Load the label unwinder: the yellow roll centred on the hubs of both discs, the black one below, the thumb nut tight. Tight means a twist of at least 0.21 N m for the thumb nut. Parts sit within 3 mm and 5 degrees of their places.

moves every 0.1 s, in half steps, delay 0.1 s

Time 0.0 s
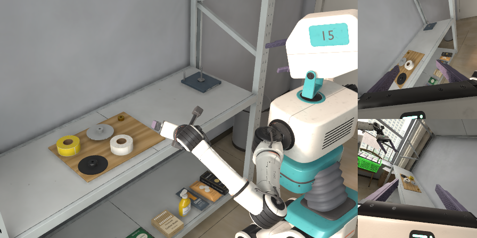C533 R599701672404507474473458587128e674769675 L493713555480550584592539500128e561720467

hold
R500496500 L500496500
R500488500e500488500 L500488500e500488500
R500478500e500476498 L500478500e500476500
R500466500e500466498 L500466500e502464500
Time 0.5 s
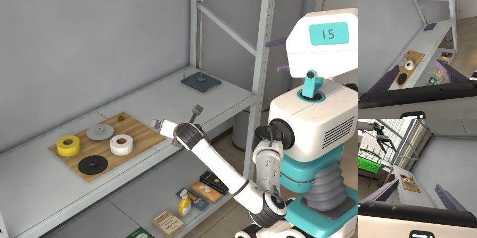C533 R599698672404507474473458587128e674766676 L492710555480550584592539500128e561717467

R500458500e500458502 L500456500e500458500
R500448500e501450508 L500448500e496454501
R500452500e501454506 L500454500e498458500
R500460500e500460500 L500460500e500460500
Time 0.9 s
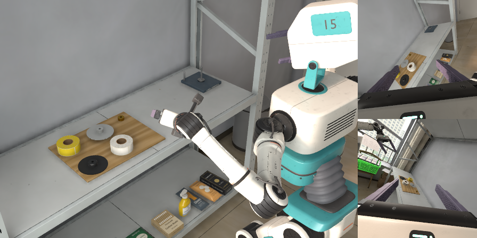C533 R599687672404507474473458587128e674756677 L493699555480550584592539499128e561707467

R500462500e500462498 L500462500e500462500
R500460500e500460500 L500460500e500460500
R500462500e500462498 L500462500e500462500
R500460500e500462498 L500460500e502460500
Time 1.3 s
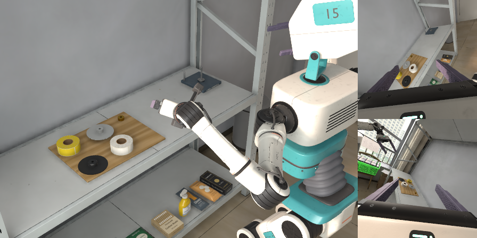C533 R598679672404507474473458587128e674747677 L492691555480550584592539500128e561699467

R500460500e500460500 L500460500e502458500
R500460500e500460502 L500460500e500460500
R500462500e500462500 L500462500e500464500
R500460500e500462500 L500462500e500462500
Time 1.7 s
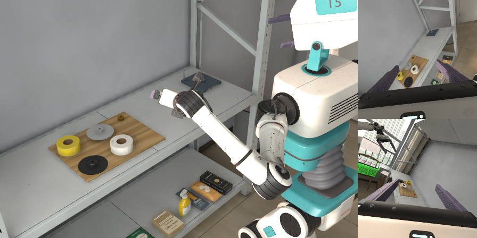C533 R598670672404507474473458587128e674738677 L493682555480550584592539500128e561690467

R500462500e500462498 L500462500e500462500
R500460500e500460498 L500460500e500460500
R500460500e500460498 L500460500e500458500
R500460500e500462498 L500460500e502460500
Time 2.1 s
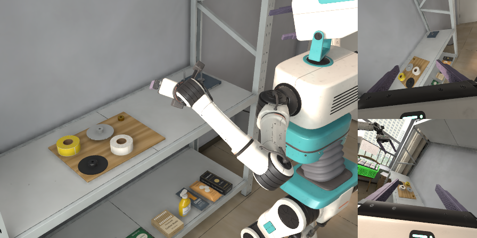C533 R598661672404507474473458587128e674729677 L493673555480550584592539499128e561681467

R500468500e499466494 L500468500e504464499
R500478500e501476492 L500478500e506472499
R500490500
hold
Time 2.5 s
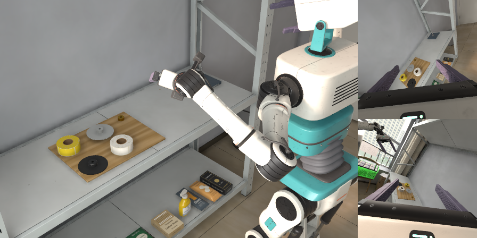C533 R599656672404507474473458587128e674724675 L493668555480550584592539500128e561675467

hold
hold
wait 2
B501500503
B503500510
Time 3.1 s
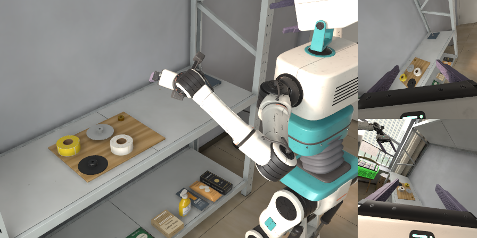C533 R598656672404507474473458587128e674724676 L493668555480550584592539500128e562675467

B505500519
B507500527
L500500498 B509500535
B510501542
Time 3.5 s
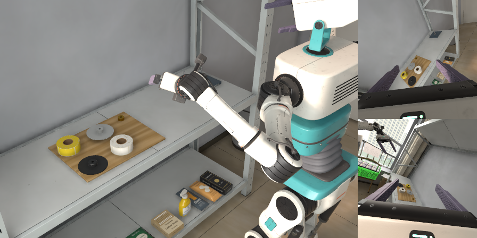C533 R590656672406507467468458585128e664724681 L492668548474550583592539506128e568675464

R498500500 B512501549
R498500498 B514501556
L500498500 B516501562
B517501566
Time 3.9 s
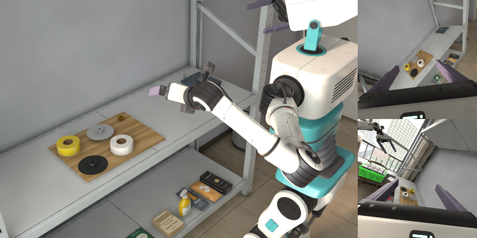C533 R570656669412507453454458579128e640724690 L494668530461550578590539520128e583675460

L500500498 B518501571
B519501575
B520501578
B520501579
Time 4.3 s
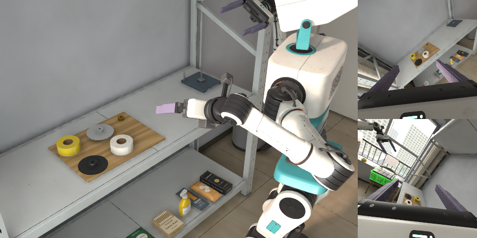C533 R544656659425507434438458566128e607724696 L501668507445550567583539540128e604675458

B520502580
B521502581
R500500498 B521501581
B520501579
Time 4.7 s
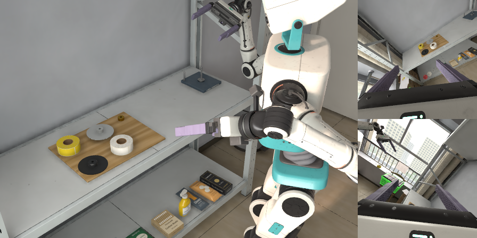C533 R518656642444507418423458549128e570724693 L514668484430550551571539559128e626675462

B519502576
B518502573
B517501569
B516501564
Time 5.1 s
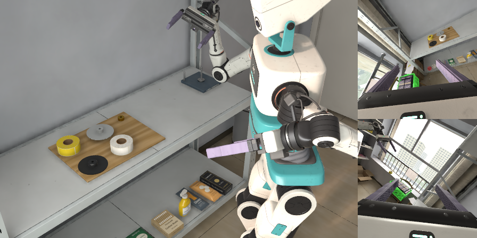C533 R499656620464507407414458530128e538724682 L531668466420550534555539574128e645675470

B515501559
B514500553
B512500546
L498500502 B510500538
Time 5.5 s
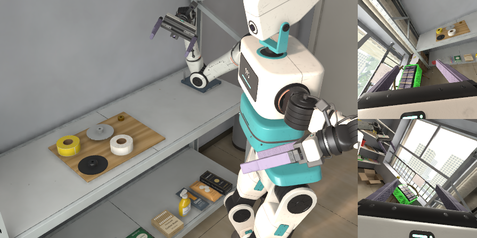C533 R488656602481507402410458514128e517724670 L546668455415550519541539583128e657675479

R500498502 B508500531
B506500523
R500500502 B504500515
R501500504 L498500502 B501500507
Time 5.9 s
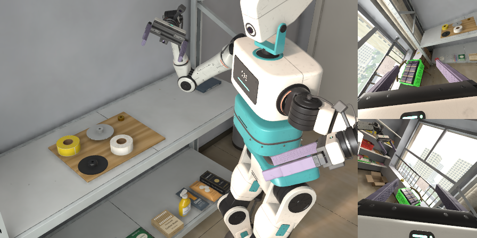C533 R483656592490507401409458506128e507724664 L554668451414550512534539586128e662675483

hold
hold
hold
hold
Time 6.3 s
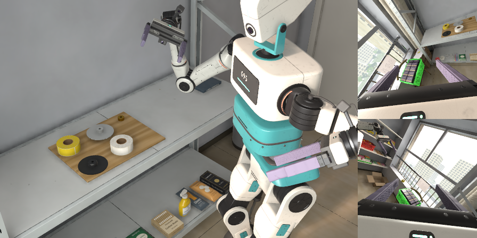C533 R483656592490507401409458506128e507724664 L555668451414550511533539586128e662675484

R478520502501506496460
R456542501505514491460
R438562502506518487460
R430578504506522485500
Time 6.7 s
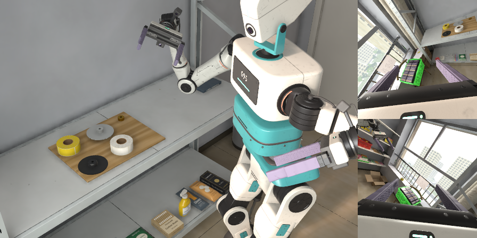C533 R477662592484510402408462511128e512727665 L555668451414550511533539586128e662675484

R430586504508524485460
R434590505510526484463e542532495
R436592505507526483500e541532491
R438594504507526483500e539528493
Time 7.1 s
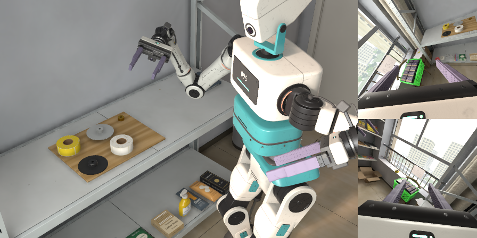C533 R461681593468518407408472526068e521735664 L555668451414550511533539586128e662675484

R440596506510524484500e537524494
R442596506510524484500e533520492
R444596505507526483500e531520489
R444596505507526483500e528518485
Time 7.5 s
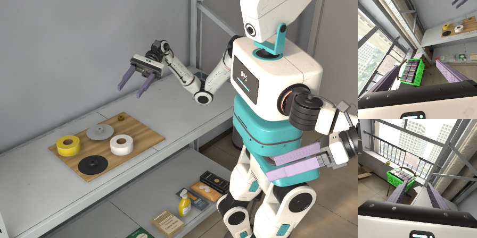C533 R448702594455528415411482542068e529740662 L555668451414550511533539586128e662675484

R444598507508526485500e523516482
R446598507508524485500e519514481
R448598507507524483500e512512478
R448598507509526482500e510512474
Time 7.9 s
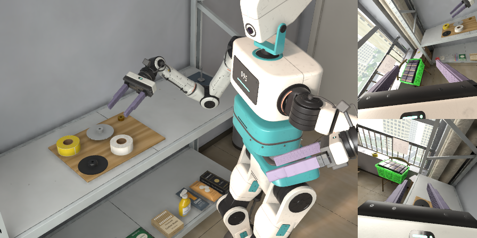C533 R436724595444539427418490557068e533743657 L555668451414550511533539586128e662675484

R451598508510526484500e505510469
R451598508508524485500e503508467
R452600506507524483500e496506464
R453598508507526483500e492504463
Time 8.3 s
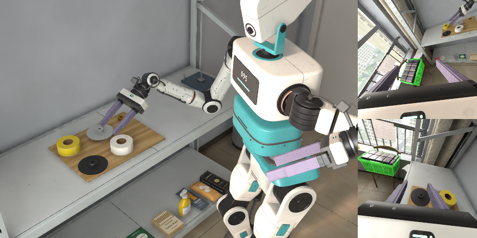C533 R425746596437550440430496571068e533745650 L555668451414550511533539586128e662675484

R453596508508526485500e487502462
R455590508508524487500e483498460
R466570506506518489500e484496466
R476546504505512491500
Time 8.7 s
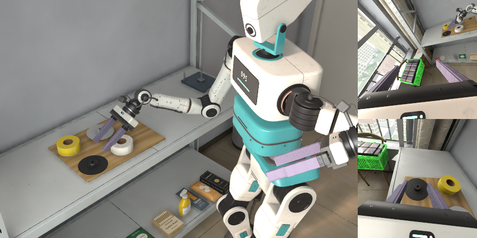C533 R415767598435561455443500582068e530744642 L555668451414550511533539586128e662675484

R487526504503508495500
R494510501
hold
R500500500
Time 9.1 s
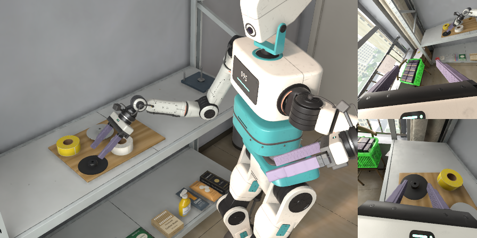C533 R412772598434563459447500585068e529744641 L555668451414550511533539586128e662675484

hold
hold
R492514489
R484528478
R480532477
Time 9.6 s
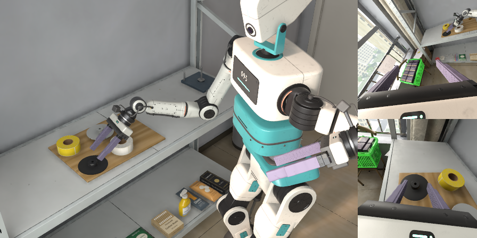C533 R411775596434563459447500585068e528743639 L555668451414550511533539586128e662675484

R481528483
R486524488
R488518490
hold
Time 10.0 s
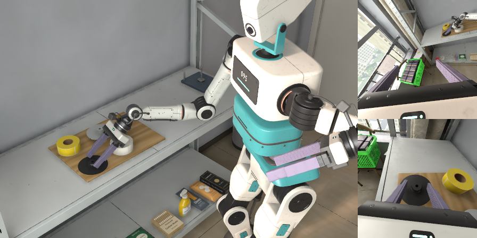C533 R407781593434563459447500585068e525742637 L555668451414550511533539586128e662675484

R500504498
R500500500
hold
R500500500500500500460
R500500500500500500460
R500500500500500500460
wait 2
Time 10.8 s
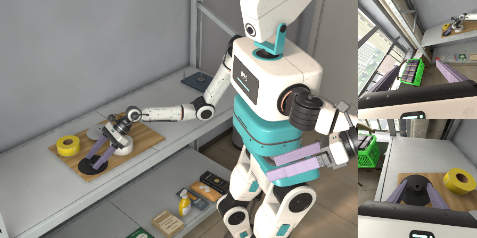C533 R407781592434563459447500585062e525742637 L555668451414550511533539586128e662675484

R500500500500500500460
R500500500500500500490
R500500500500500500490
R500496500500500500490
R501478504
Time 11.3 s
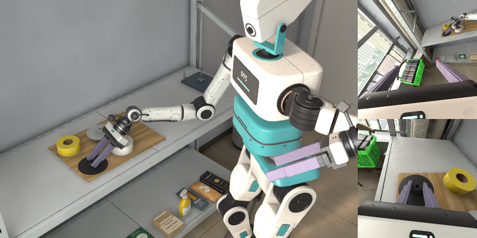C533 R407781592434563459447500585037e525742637 L555668451414550511533539586128e662675484

R506456511500502500500
R522446535500508500500
R538444558500514500500e541520515
R549452575500518500500e554522517
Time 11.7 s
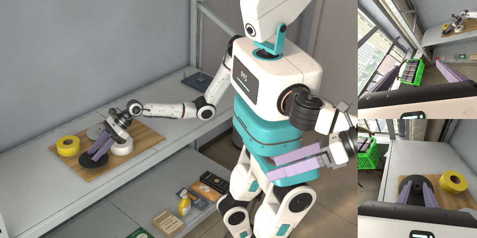C533 R410772598433563462451500587037e529744639 L555668451414550511533539586128e662675484

R556462582500522500500e558520521
R557470586500522500500e561518522
R558476590500522500500
R560480591500524498500e561510536
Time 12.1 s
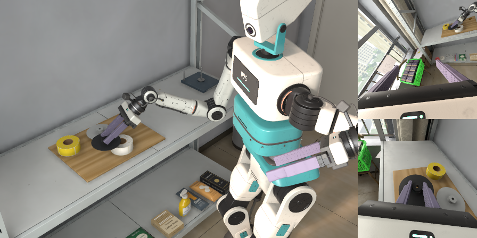C533 R422763616427563473465500594037e543748644 L555668451414550511533539586128e662675484

R560482591500524500500e562504552
R560484589500522500500e562498556
R560486591500522500500e563496546
R562488591500522500500
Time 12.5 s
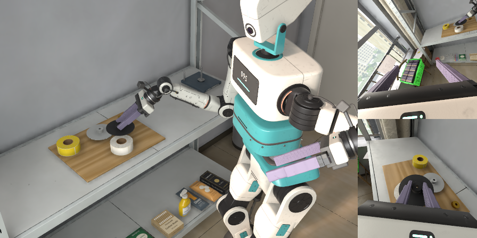C533 R436759636424563486482500598037e556748655 L555668451414550511533539586128e662675484

R562490591500522500500
R562492591500524500500
R562492591502524498500
R562492591502522498500
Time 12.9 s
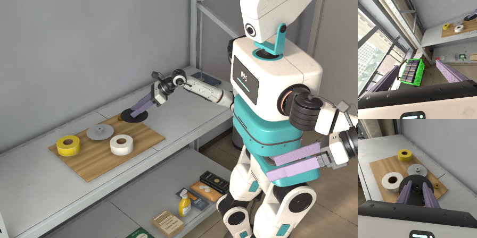C533 R450757656422563499499500600037e571747659 L555668451414550511533539586128e662675484

R562494591500522500500
R562494591500524502500
R564494591502524500500
R564496591502522500500
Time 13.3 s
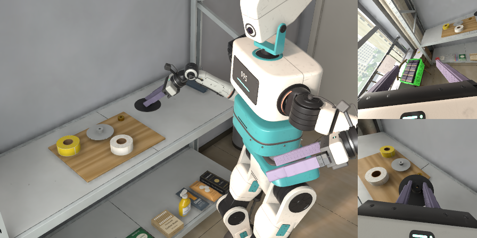C533 R463755677424563512516500599037e584743660 L555668451414550511533539586128e662675484

R562496591500522500500
R564496591500522500500
R564498591500524500500
R564498591502524500500
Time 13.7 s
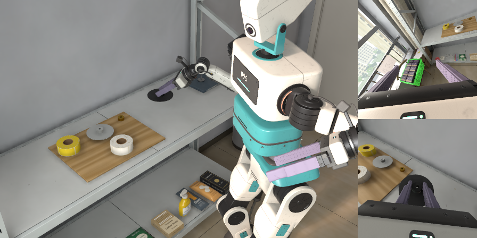C533 R477754697427563525532500595037e594739659 L555668451414550511533539586128e662675484

R564498591502522500500
R564500591500522500500
R566502590500524500500
R566500588502524500500
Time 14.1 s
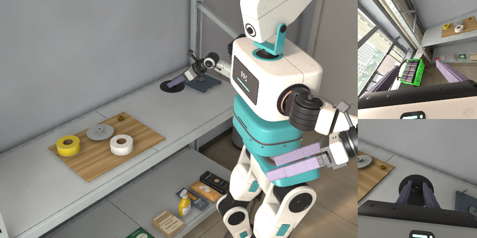C533 R491754717432563537548500588037e601735659 L555668451414550511533539586128e662675484

R566500588502522498500
R564502589500522500500
R561502583500522500500
R547502565502518500500
